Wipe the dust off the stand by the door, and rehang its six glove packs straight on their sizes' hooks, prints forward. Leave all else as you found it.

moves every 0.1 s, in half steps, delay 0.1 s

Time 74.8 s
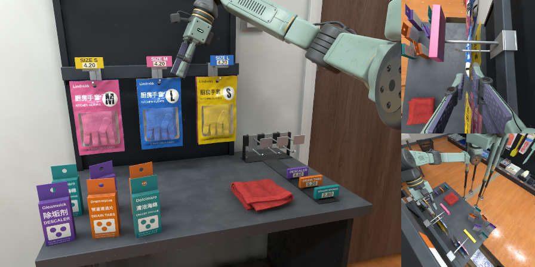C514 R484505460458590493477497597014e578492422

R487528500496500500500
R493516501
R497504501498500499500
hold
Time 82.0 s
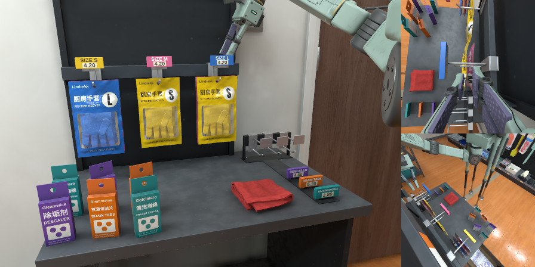C514 R525491470456590500478489597014e602486415

R535536506496500498500e522520496
R509540500495500497500
R497534496
R495520497
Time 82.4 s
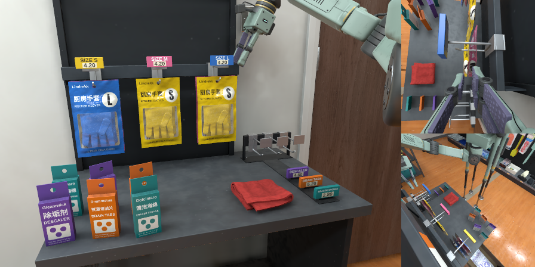C514 R531498471457590497478492597014e608489414

R498508499498500499500
hold
hold
R494510499498500499500
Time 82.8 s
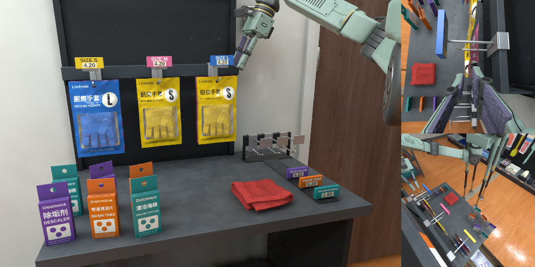C514 R531500471457590497478493597014e608491414

R489524499496500498500
R482534500494500499500
R482538500492500498500
R485534499494500499500
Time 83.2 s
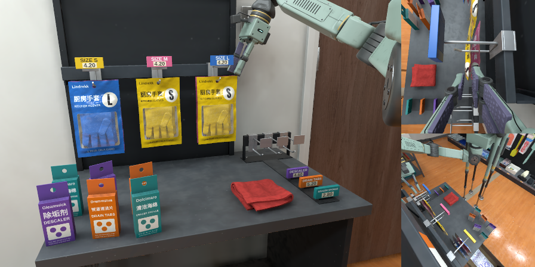C514 R528505470458591493477497597014e606493415

R487528498496500500500
R492516498496500498500
hold
R500500500
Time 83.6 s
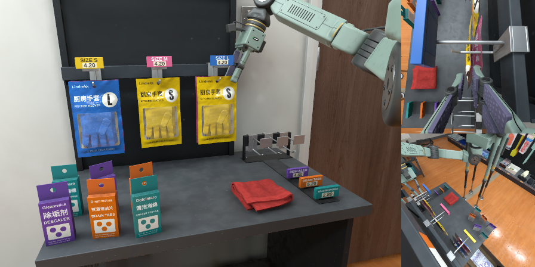C514 R526510470459591490477500597014e605496416

R502500501502500501486
hold
hold
hold
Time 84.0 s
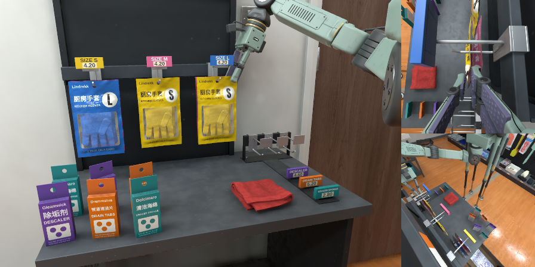C514 R526510470459591491477500597005e605496416

hold
hold
hold
hold
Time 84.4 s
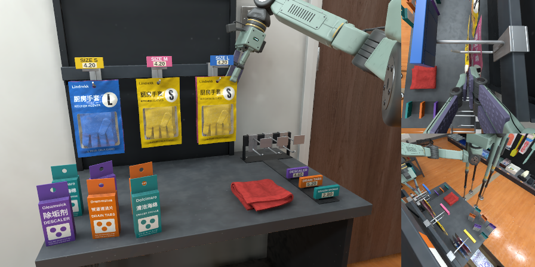C514 R526510470459591491477500597001e605496416

R499500497
R502498487
R506494479e517496493
R506490474e517494493
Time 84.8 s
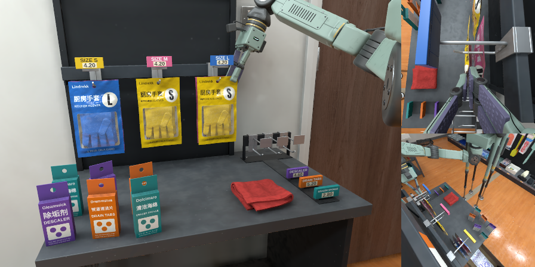C514 R526510468459591491477499597001e605497416

R506488474e518496491
R507490468
R511492461
R515496438e547486472
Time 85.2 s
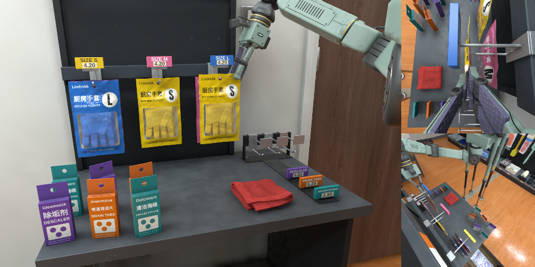C514 R528508461459591491478499597001e612496413

R515498420e558484464
R497498422e539494475
R469498437e507496495
R434500458e475490514
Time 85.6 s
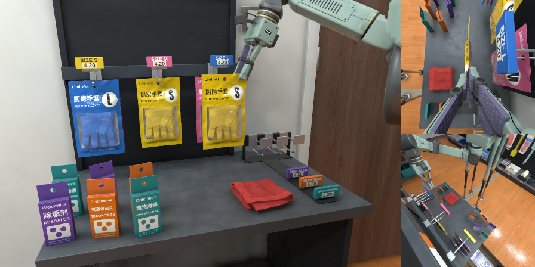C514 R527507445459591492478499597001e620494408

R408500469e447484529
R396500475e434482534
R396500475e431480530
R397498477499500502500e430484528
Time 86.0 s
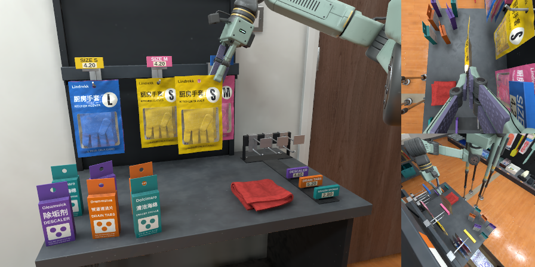C514 R509508440459591491477500597001e610491413

R403498485e427486526
R419500509e432484519
R443500534e444492514
R462500553e452496511
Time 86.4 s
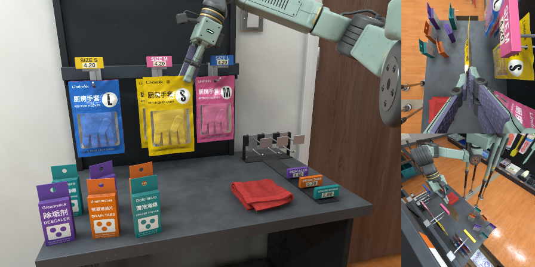C514 R488507441459591490477501597001e592487419

R475500559502498501500
R484500550502496501500
R491500536502496501500
R497500519
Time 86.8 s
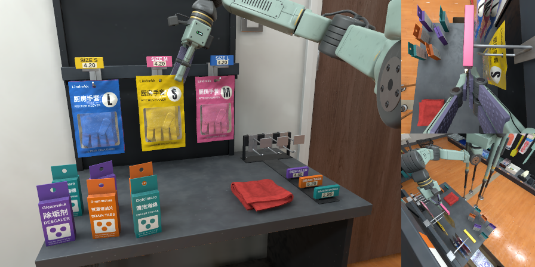C514 R484508450459591489475500597001e585487420

hold
hold
R500500500
R499500502
R498500508
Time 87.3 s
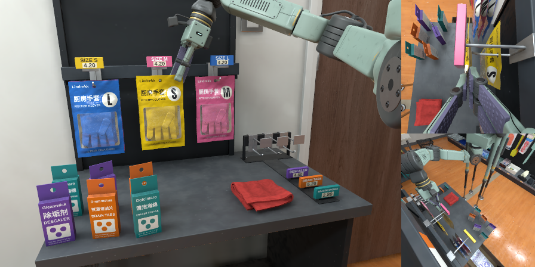C514 R484507452459591489475500597001e583487421

R496500512
R495504515500502500500
R496508516
R496508516
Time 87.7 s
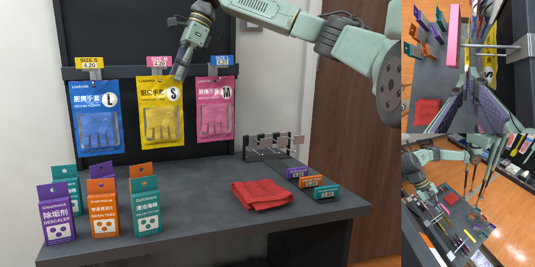C514 R483508454459591489475500597001e582487421

R497506514500502500500
R497504514
R497504514
R495502513
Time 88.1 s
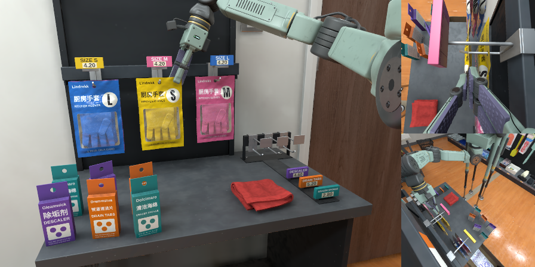C514 R483509457459591490476500597001e580488421

R496502512502502501500
R498502513
R498502513500502500510
R498500508498500499504
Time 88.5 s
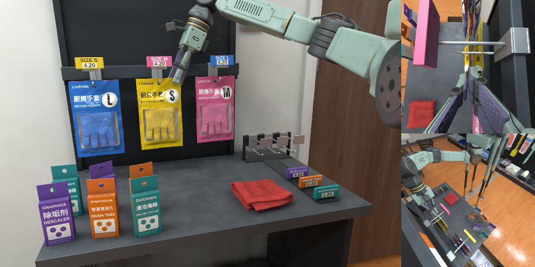C514 R482510460459591491477499597001e578488421

R499498502500500500500
R506486501504500502500
R513472502505500503500
R520456505510500503500e520472492
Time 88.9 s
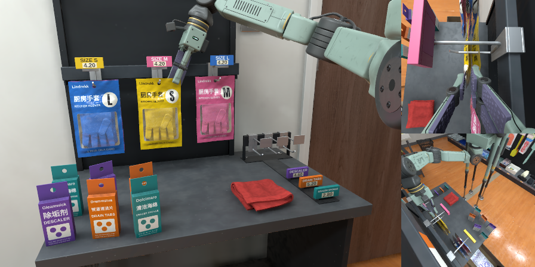C514 R482509461459591491477499597010e578488421

R522444505512500504504
R521436499510500503500
R510438494506500501500
R480456490504500500500
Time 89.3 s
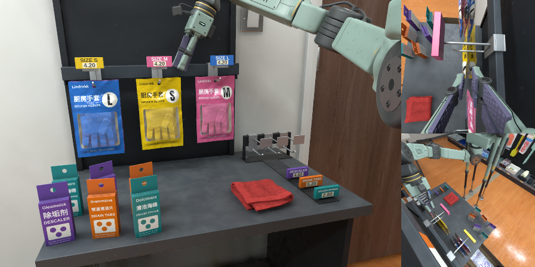C514 R487498462457590498477491597014e582482420

R452478485
R424494482e440482499
R406498477e428482495
R399500474
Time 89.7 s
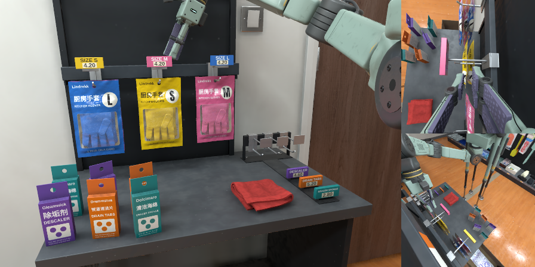C514 R478491459457590499477490597014e574477419

R401504475
R416512476497500501500
R429518476494500499500
R454518481494502499500
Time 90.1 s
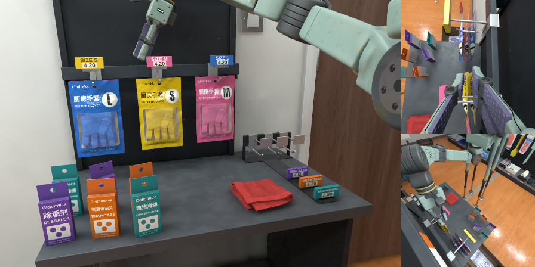C514 R457492453457590498477491597014e556476417

R473512487496500500500
R484510492497500501500
R485510490497500501500e489498499
R483512489496500498500
